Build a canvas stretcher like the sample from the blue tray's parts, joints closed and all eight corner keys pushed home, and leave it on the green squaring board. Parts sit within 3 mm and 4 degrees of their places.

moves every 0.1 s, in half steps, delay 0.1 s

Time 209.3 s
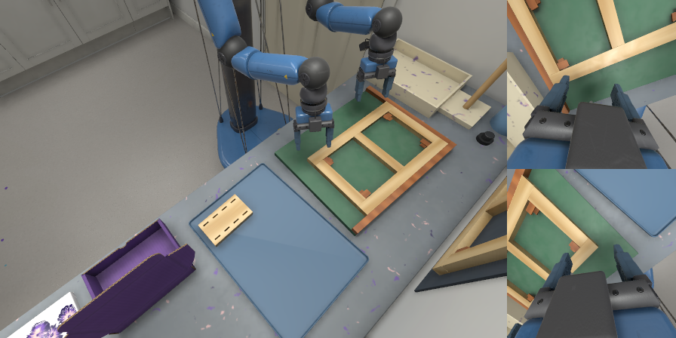C560 R540664368512596474401511494081e479631437 L596664415511596474401507486080e557632499

R489474542482436508500 L506478532486446502500
R490480534486448506500 L506482526488456502500
R492486526492462504500 L504486518492468502500
R496492514496480502500 L502494510496482502500
hold
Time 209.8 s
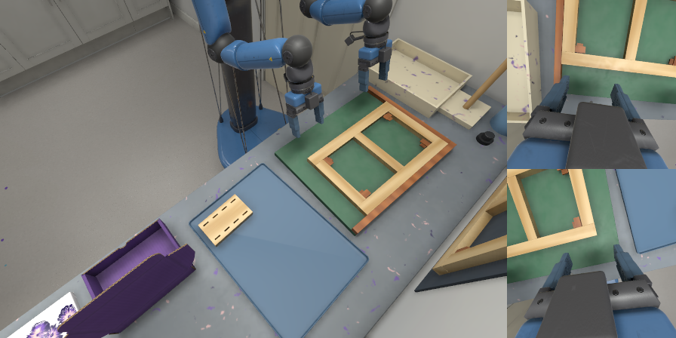C560 R537658378522593470418501443081e470634447 L597658423522593470418501443080e553634507

hold
R502500500500500500500
hold
hold
hold
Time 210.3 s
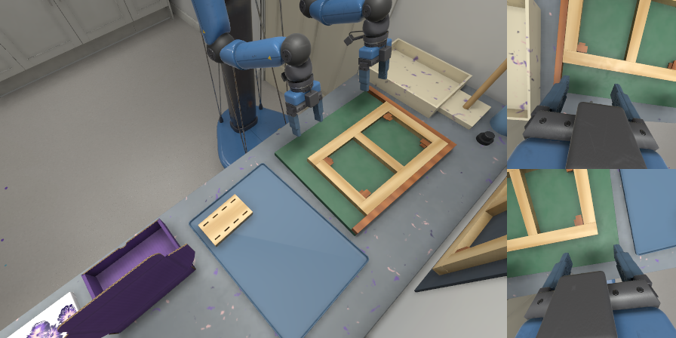C560 R537658379523593470419500441081e470634447 L597658423522593470419500441080e553634508

hold
hold
hold
hold
hold
